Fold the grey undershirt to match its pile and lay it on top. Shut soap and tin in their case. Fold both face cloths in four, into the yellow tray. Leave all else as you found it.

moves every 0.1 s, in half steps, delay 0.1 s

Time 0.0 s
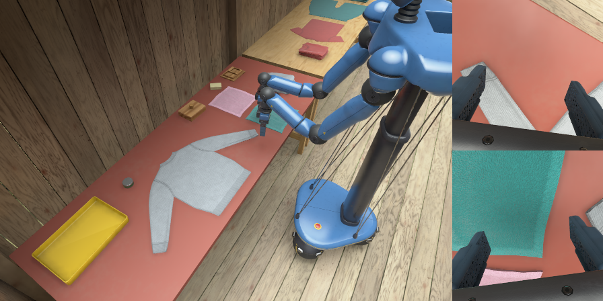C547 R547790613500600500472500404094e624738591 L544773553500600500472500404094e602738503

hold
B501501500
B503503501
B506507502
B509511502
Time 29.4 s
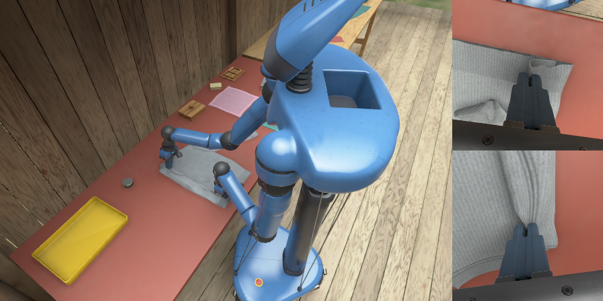C547 R410804514486598484447479418003e496746505 L487804464504600507446508416003e527760392

R503506503 L503506503
L502502500
hold
R500500500
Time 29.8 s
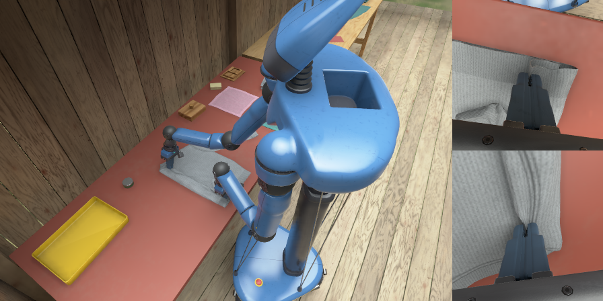C547 R411805515485597483448478418003e497746505 L488805464505600508446509416003e527760393

hold
hold
R503500503 L503500503
R503500505 L506500507503500497500
R506500507498500499500 L509500512505500497500
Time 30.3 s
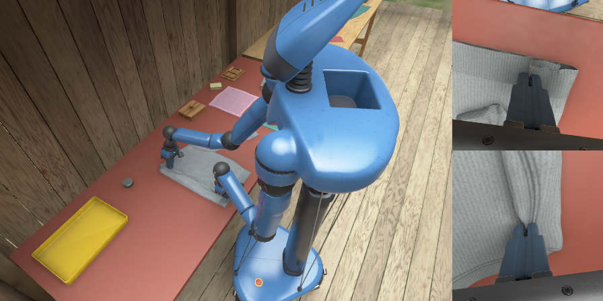C547 R411805515485597484448478418003e497747506 L488806465505600508446510417003e527760393

R506500509 L510502516507500496500
R507502511 L511504518507500496500
R509504510 L513504517507500496500
R509506510499502502500 L512504516507500496500
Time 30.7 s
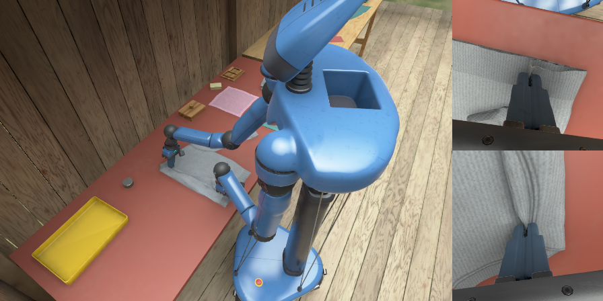C547 R412806517485597482448477418003e498747506 L491806468508599513446515417003e527760393

R507506511 L510508514505500497500
R504504507498500500500 L507508513503500497500
R503504503 L506506509503500497500
R500502502
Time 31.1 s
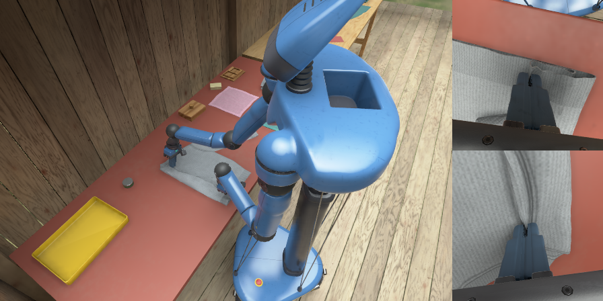C547 R414807519484597481447476419003e499747507 L492808471511598517447520418003e526760393

hold
hold
hold
hold
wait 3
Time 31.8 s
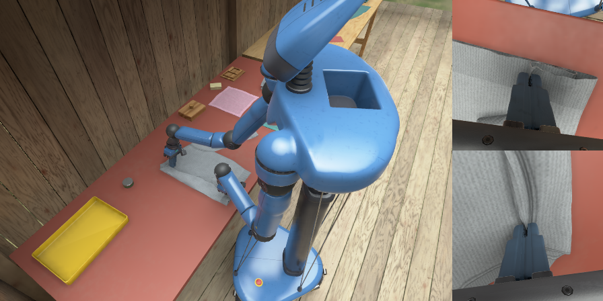C547 R414807519484597481447476419003e499747507 L493808471511598517447521418003e527760393

R502498501500500502510 L500500502500500500510
R503498503500500502521 L503498505500500500522
R503494503 L503494505
R505486505502498500523 L503486503502500500524
R508464506507500496500 L500458502503498503500
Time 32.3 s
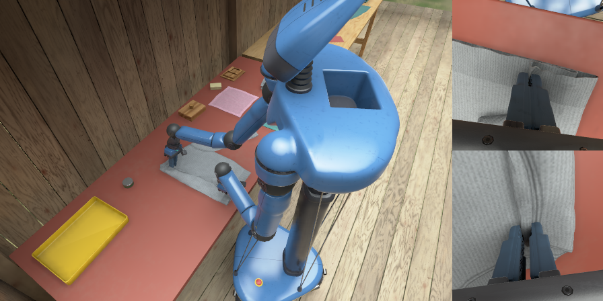C547 R414807520484597482447476419019e500748507 L493808472511598517447520418003e526760393

R510444506513500493500 L497434497504498507500
R511452501512498491500 L487444483500496510500
R512474497508498492500 L475468465497490511500
R511486495506496492500 L460480446493486512500
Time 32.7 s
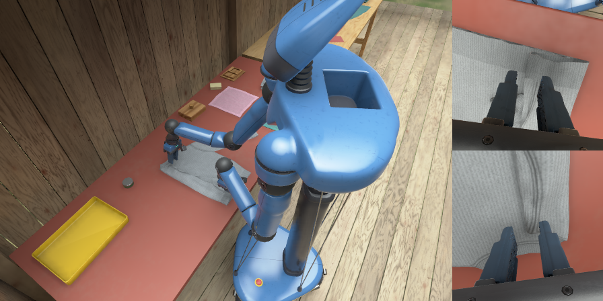C547 R416797521488599488447484417028e500748506 L492797471506598519447519417027e527760393

R511490493504496493500 L446484431489482513500
R511492493505494495500 L437488419489478513500
R511494493505494495500 L435490411491478513500
R513496493503494495500 L439492410492478510500
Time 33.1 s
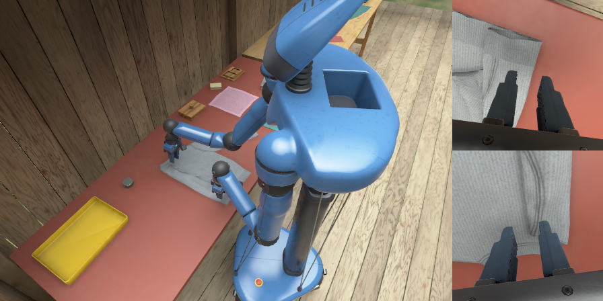C547 R418795520493599492449490414028e499748505 L481793456495599513458509410027e529760388

R511496493501496498500 L442494415495480505500
R511498493501496498500 L447498420497482503500
R509500496503496497500 L452500423498482500500
R509502496504496499500 L457498424500484500500
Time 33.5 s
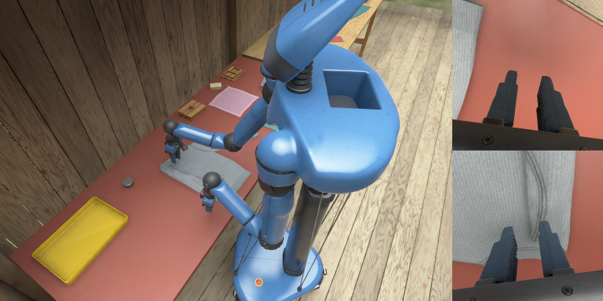C547 R421794518496600494452493412028e500748504 L468792438489599508472505404027e533760385

R509500494502496500500 L458498424502484500500
R509498494502496500500 L460498423502484500500
R509498494 L462498423500484500500
R509500494501498498500 L464500420500484498500
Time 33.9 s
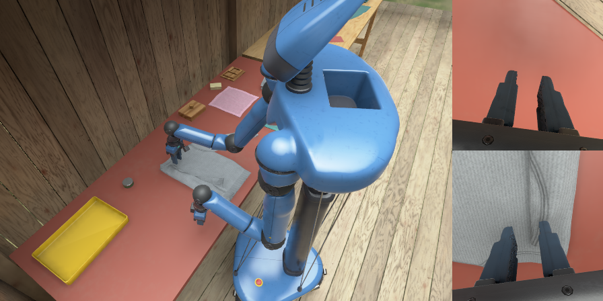C547 R423794517497600496455495411028e502749503 L459791421489599508484506402027e534760385

R507500494501496498500 L466500420500484498500
R507500494501496498500 L468498419500484498500
R507500494502496500500 L469498417500484498500
R507500494 L471500415500482498500
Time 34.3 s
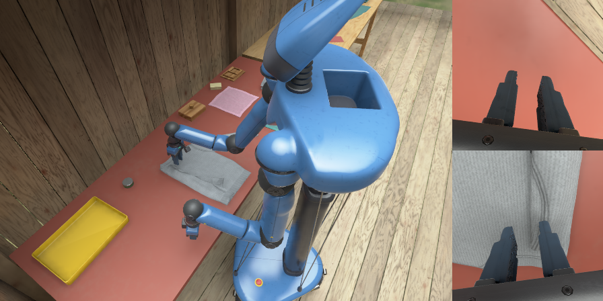C547 R424794516498600497457497410028e503750502 L452791403489599507496507400027e532760387

R507500494502498500500 L473500414499484496500
R507500494501498498500 L473500416499484496500
R507500494501496498500 L474500414499484496500
R507498494 L476500411497484495500
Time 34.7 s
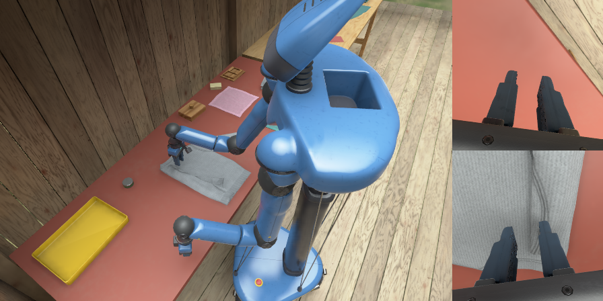C547 R426794514499600499459498409028e504750501 L446791385491599506509507401027e526760387

R507498494502498500500 L478498411497484495500
R505500495 L482498410497484495500
R505500495500498500500 L484498411496484493500
R505500495 L485500415494486493500
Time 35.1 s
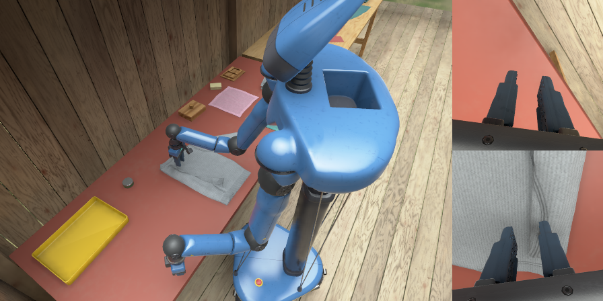C547 R427794513500600500461500408028e505751501 L441791365494600504521505402027e517759383

R505500495500498500500 L487500423495488495500
L491500438497490495500
R501500498500498500500 L495498454497492495500
L498498476
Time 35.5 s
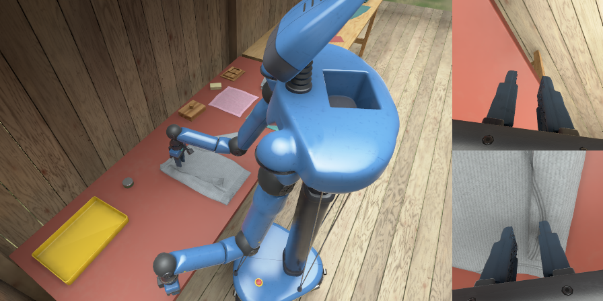C547 R428794512500600500462500408028e506751500 L438791348499600501530502405027e509757378

hold
hold
hold
hold
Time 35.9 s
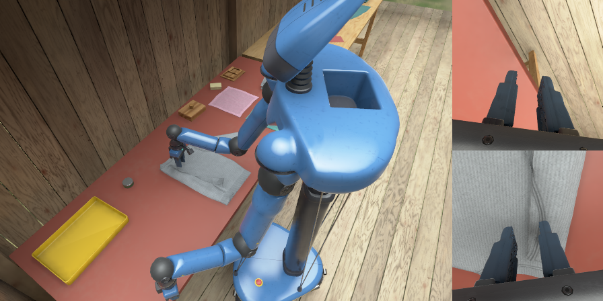C547 R428795512500600500463500407028e506751500 L438791345500600500532500405027e507756377

hold
B500500495
B500500485
B500501475
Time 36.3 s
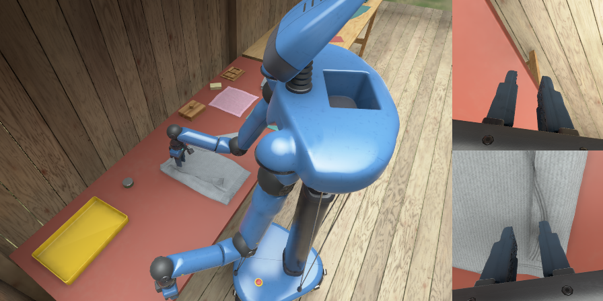C547 R429794513500600500462500408028e506751500 L437791346500600500531500405027e507756377

B501501465
B501501456
B501501447
B501501441
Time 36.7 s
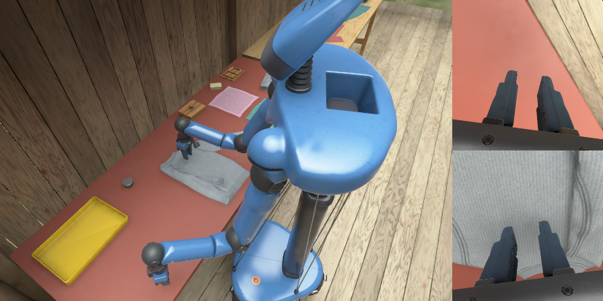C547 R438794527500600500451500413028e512751505 L427791361500600500520500402027e500756382

R502498499 B501501434
B501501429
B501501425
B501501423
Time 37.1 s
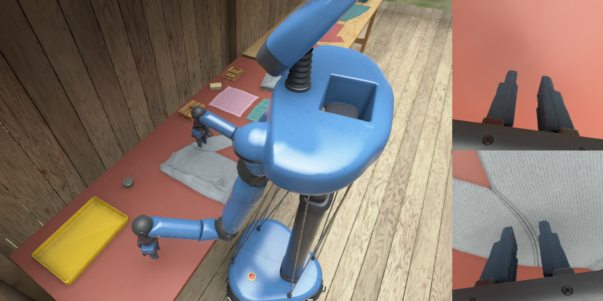C547 R459794549500600500434500425028e526751512 L413791389500600500499500400027e490756394

B501502422
B501502422
B501501423
B501501426
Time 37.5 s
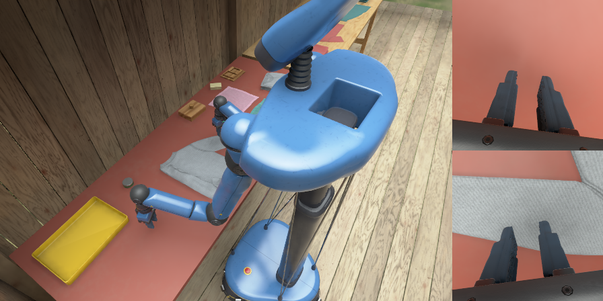C547 R487794569499600500418499443028e544751516 L405791424500600500475500403027e481756411

B501501431
B501501437
B501501444
B501501451
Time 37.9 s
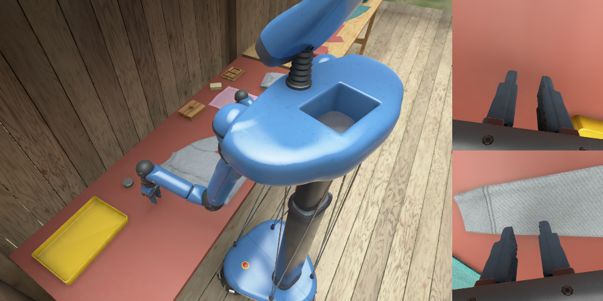C547 R516794580499600500408499461028e561751517 L405791456500600500456500410027e476756427

B500501460
B500501470
B500501480
B500500489
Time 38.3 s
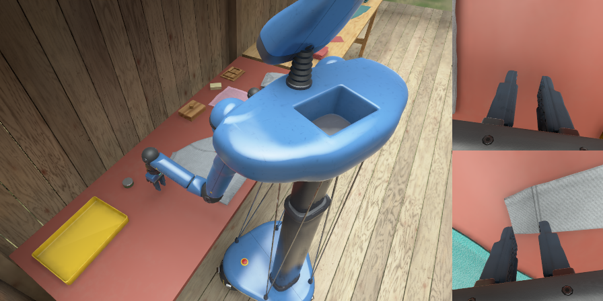C547 R532794583499600500404499472028e570751515 L407791472500600500446500416027e475756437

hold
hold
R500502500
R500512500
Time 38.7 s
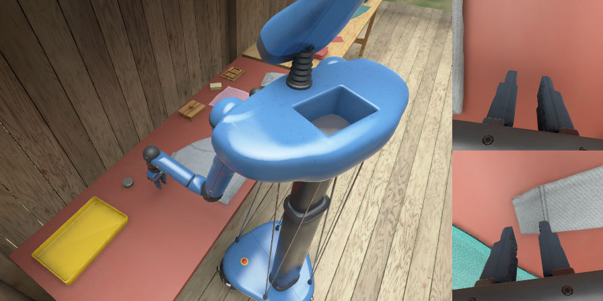C547 R533794584499600500404499473028e572751515 L408791474500600500445500417027e475756438

R500524500
R498530499
R498530499
R499530497
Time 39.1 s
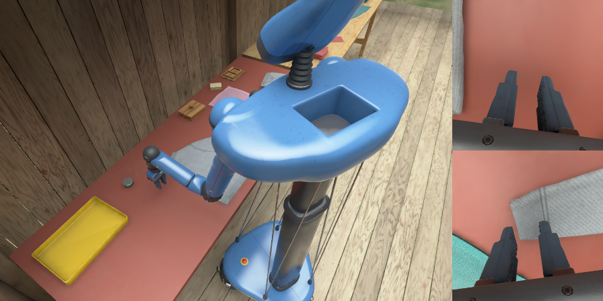C547 R533800584500600500404500473028e572752515 L408791474500600500445500417027e475756438

R501530498
R500528500
R500526500
R498516499
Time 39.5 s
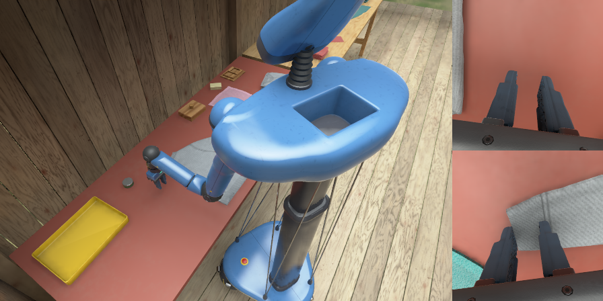C547 R533806584500600500404500473028e572752514 L408791474500600500445500417027e475756438

R498506499
R500500500
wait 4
R503498499
hold
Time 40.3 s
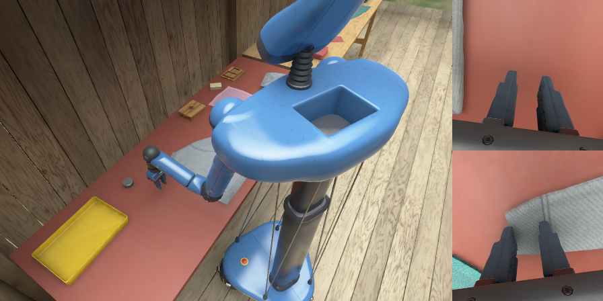C547 R533808584499600500404500473028e572752514 L408791474500600500445500417027e475756438

hold
R500500500
hold
R500502500
R500506500
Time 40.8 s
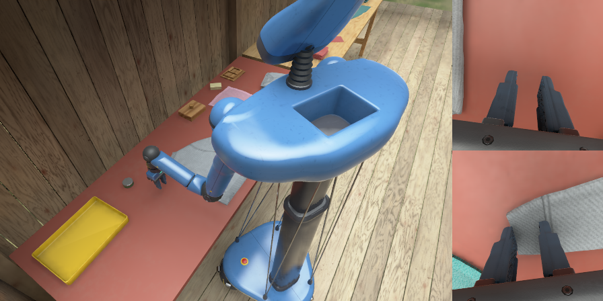C547 R533808583499600500404500473028e572752514 L408791474500600500445500417027e475756438

R500510500
R500510500
R500506500
R500502500
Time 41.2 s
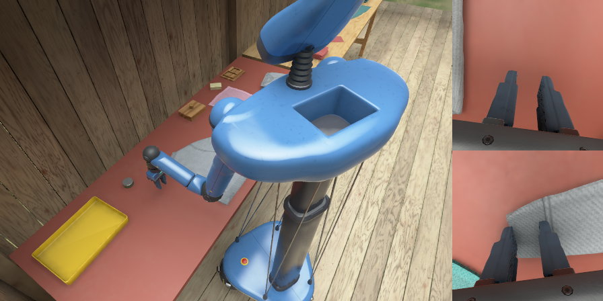C547 R533810583500600500404500473028e572752514 L408791474500600500445500417027e475756438

R500502500
hold
R500504500
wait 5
R498504499500498500494
R496506498
R496504498500500500490
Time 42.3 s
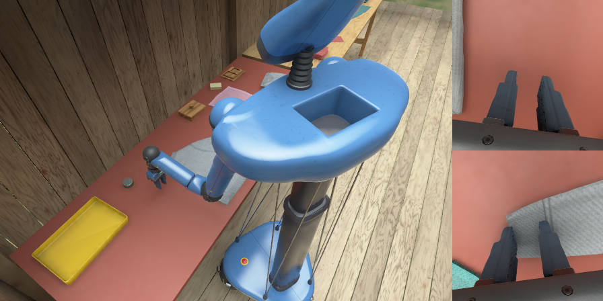C547 R533810583500600500404500472028e572752514 L408791474500600500445500417027e475756438

R495504498
R495506498500500500490
R496506498498500499494
R495504498498500499491
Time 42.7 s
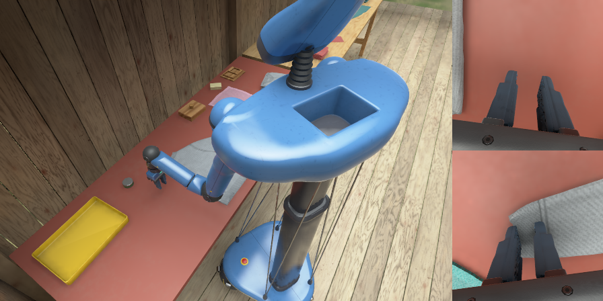C547 R532810583500600501404500472014e572752514 L408791474500600500445500417027e475756438

R495506498
R495506498499500502496
hold
R495506496
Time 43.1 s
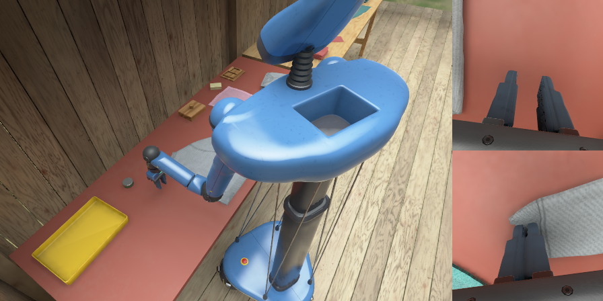C547 R531810583500600500404500472004e571752514 L408791474500600500445500417027e475756438

R495506496500500500495
R495506498
hold
hold
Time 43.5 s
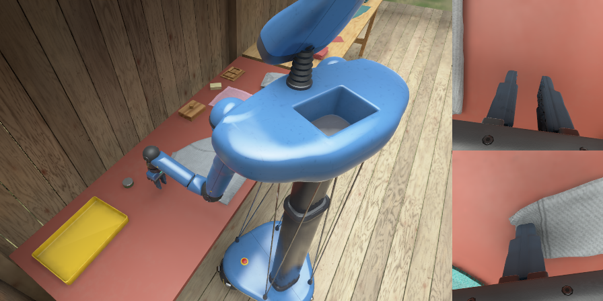C547 R530810583500600501404500472000e571752514 L408791474500600500445500417027e475756438

hold
R501508498
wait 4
R500494500498500499510
R501490498
R498492499
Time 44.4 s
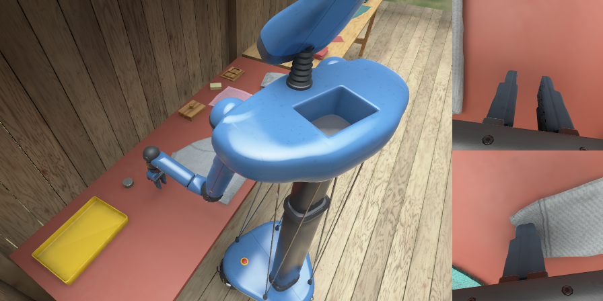C547 R530810583500600500404500472000e571752514 L408791474500600500445500417027e475756438

R498494499499500502516
R498494499
R498496499500500500518
R496498498
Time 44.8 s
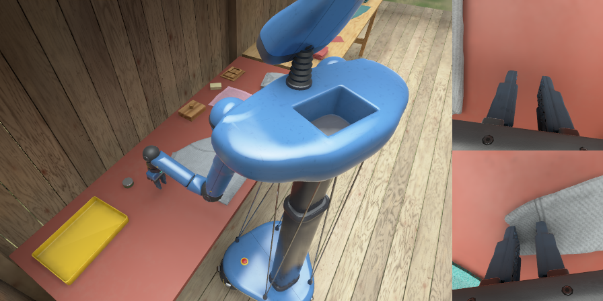C547 R530808583500600500404500472022e571752514 L408791474500600500445500417027e475756438

hold
hold
hold
R498502499
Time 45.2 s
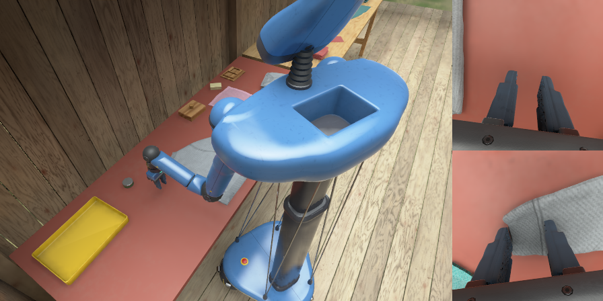C547 R529808582500600500404500472040e571752514 L408791474500600500445500417027e475756438

R495506498
R492508499
R490510498
R493508497
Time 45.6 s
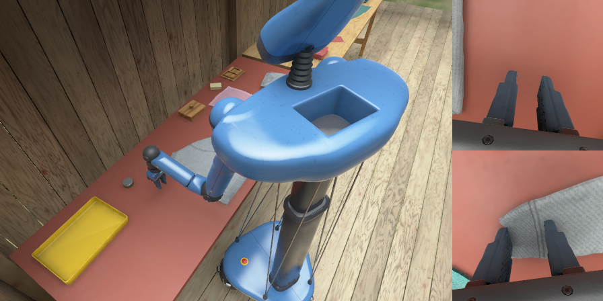C547 R528809582500600500404500472040e570751514 L408791474500600500445500417027e475756438

R496506498
hold
hold
hold
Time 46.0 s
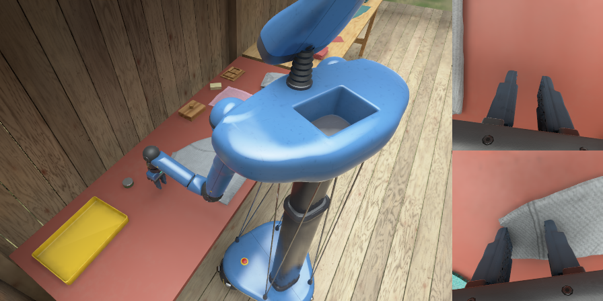C547 R527810582500600500404500472040e570751514 L408791474500600500445500417027e475756438

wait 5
R498506499498500499494
hold
R497504497499500502490
R495506496
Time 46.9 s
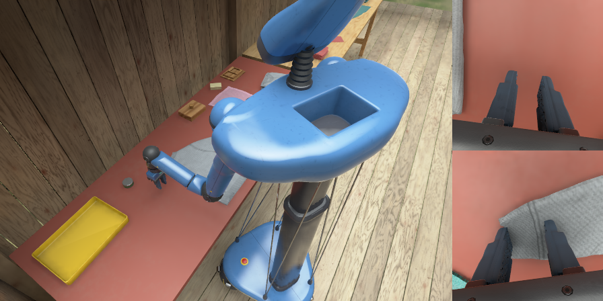C547 R527810582501600500404500473040e569751515 L408791474500600500445500417027e475756438

R495506498500500500490
R495506498500500500494
R497506497498500499492
R497506497
